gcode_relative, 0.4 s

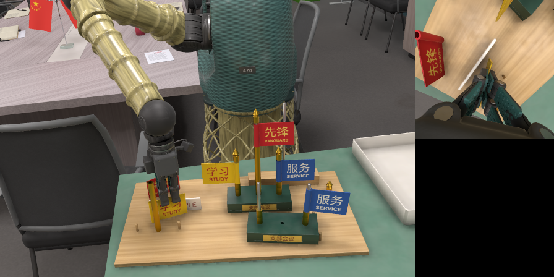R 811 -218 80, 0 0 -100, 92 38 0, 1. Base. Camera 1744 -5 765, -87 -9 -48, -6 99 -8

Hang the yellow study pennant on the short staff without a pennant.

G91 G1 X-0.1 Y-0.3 Z48.8 A0.1 B-0.1 C-2.2 S0.2
